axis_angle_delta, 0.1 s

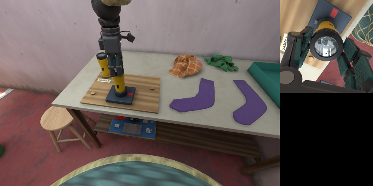R 549 173 195, 0 1 -100, -98 -19 0, 57. Camera 130 11 485, 69 10 -72, 14 -99 0

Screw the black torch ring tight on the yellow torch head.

position: 0.0 0.0 0.2; rotation: 0.01 0.01 -1.00 1.0; gripper: 6.9
